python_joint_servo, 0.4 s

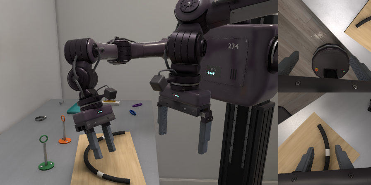R joints 87 23 -81 62 -83 14 -159, 587 -59 87, -7 40 -91, 95 31 7, 45. L joints 128 26 -120 100 -73 31 159, 491 124 167, 0 0 -100, 0 -100 0, 110. Torso joints 642. Camera 885 448 407, -61 -75 -25, -77 63 1
right.servo_j([1.514, 0.396, -1.415, 1.084, -1.447, 0.250, -2.768])
right.gripper.move(0.045)
left.servo_j([2.232, 0.457, -2.100, 1.738, -1.270, 0.538, 2.774])
left.gripper.move(0.110)
torso.move(0.642)

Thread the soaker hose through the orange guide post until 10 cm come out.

right.servo_j([1.646, 0.183, -1.708, 0.796, -1.453, 0.514, -2.941])
left.servo_j([2.234, 0.459, -2.100, 1.740, -1.270, 0.538, 2.775])
